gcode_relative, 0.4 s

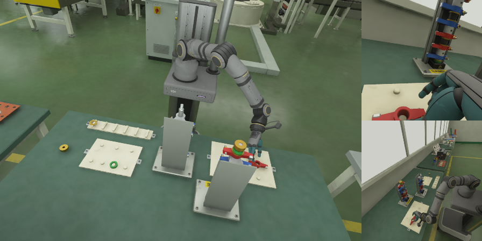R 476 400 50, 43 33 -84, 75 -64 14, 27, tips 13 12 105, 13 67 105, 5 37 62. Base. Camera 1080 92 721, -75 -6 -66, -17 98 10

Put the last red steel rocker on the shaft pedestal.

G91 G1 X4.0 Y6.8 Z-22.4 A0.0 B0.0 C0.0 S27.5
